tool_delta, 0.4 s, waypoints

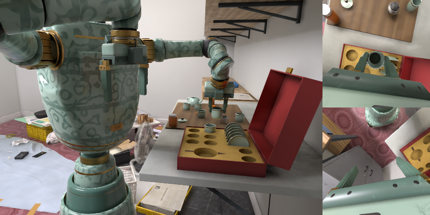R -88 102 592, 0 100 0, 63 0 78, 110. L 234 228 944, 9 91 40, 98 -1 -20, 45. Base. Camera 362, 0 23 97, 100 -1 0

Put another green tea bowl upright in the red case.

R500500500500500500500 L418477503500499499490 B500500500
